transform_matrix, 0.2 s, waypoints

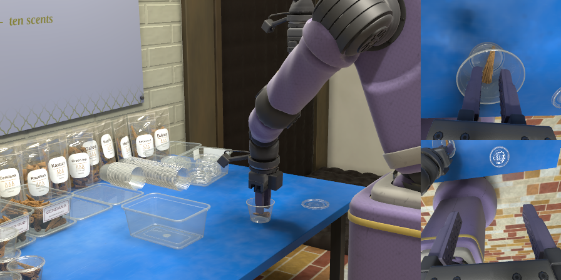R 390 -225 335, 0 0 -100, 0 -100 0, 68. L 416 -94 36, 9 -12 -99, 3 -99 12, 18. Camera -245 1000 491, 58 -78 -23, -81 -59 -2
right matrix: 1.000 0.000 -0.002 0.390 0.000 -1.000 0.000 -0.225 -0.002 0.000 -1.000 0.335; gripper: 0.068
left matrix: 0.995 0.027 0.092 0.416 0.038 -0.992 -0.117 -0.094 0.088 0.120 -0.989 0.036; gripper: 0.018

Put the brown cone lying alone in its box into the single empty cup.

right matrix: 1.000 0.000 -0.001 0.391 0.000 -1.000 -0.001 -0.225 -0.001 0.001 -1.000 0.335
left matrix: 0.995 0.029 0.093 0.415 0.040 -0.993 -0.114 -0.093 0.089 0.117 -0.989 0.035
